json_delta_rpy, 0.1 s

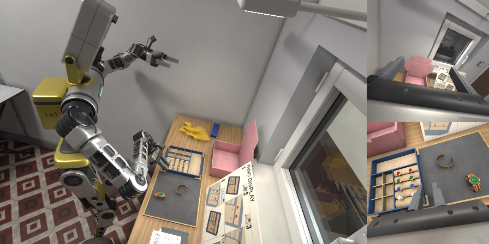R 409 -143 85, 61 -27 -74, -40 -91 0, 22. L 449 149 530, 85 -52 -7, -51 -85 14, 110. Base. Camera 253 -822 903, 24 77 -60, 97 -21 12

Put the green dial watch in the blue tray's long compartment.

{"right": {"position": {"x": -9.2, "y": -25.1, "z": -2.7}, "rotation": {"roll": 2.1, "pitch": 4.5, "yaw": -1.0}, "grip": 0.46}}
